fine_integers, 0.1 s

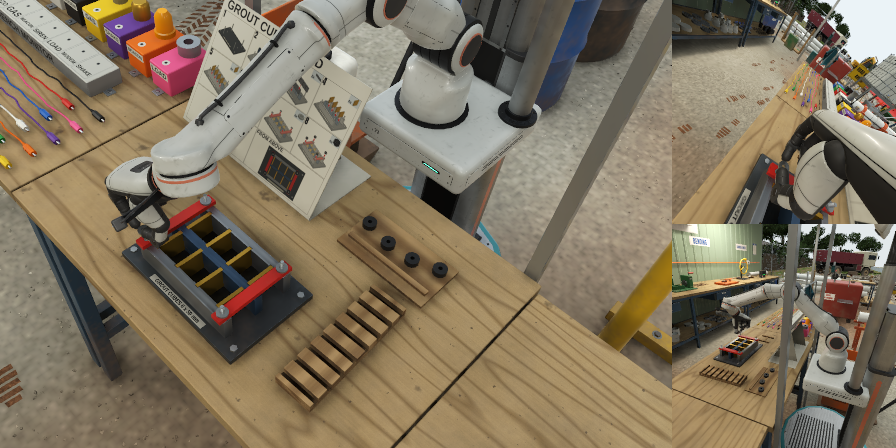R 756 -120 95, 0 -1 -100, 0 -100 1, 5, tips 24 48 155, 26 83 156, 9 64 91, -14 60 81, -31 59 73. Base. Camera 1090 584 1011, -50 -40 -77, -69 72 7
75614,-12015,9498,31293,6,42,463,2424,4774,15462,2588,8342,15648,906,6390,9058,-1447,5955,8082,-3099,5933,7300,0,0,0

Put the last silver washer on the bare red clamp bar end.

75611,-11998,9452,31293,6,130,0,2520,5138,15338,2567,8040,15449,908,6400,9060,-1473,5994,8074,-3037,5931,7277,-15,2,0
